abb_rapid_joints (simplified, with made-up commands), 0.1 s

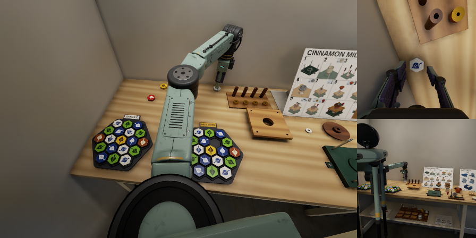R joints 9 94 87 42 -90 -95 71, 828 -348 52, 0 0 -100, -85 53 0, 50. Torso joints 619. Base. Head -10 52. Camera 230 -13 541, 61 -11 -79, -17 -98 0
MoveAbsJ [8.8,94.0,86.6,42.4,-90.0,-95.1,70.7], v10, fine, tool0;
g_MoveTo 50.4;
Set_torso [618.7];
Set_base [0.0,0.0,0.0];
Set_head [-10.0,51.9];

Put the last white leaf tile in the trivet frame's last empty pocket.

MoveAbsJ [8.7,93.2,86.6,42.7,-89.6,-94.5,71.1], v40, fine, tool0;
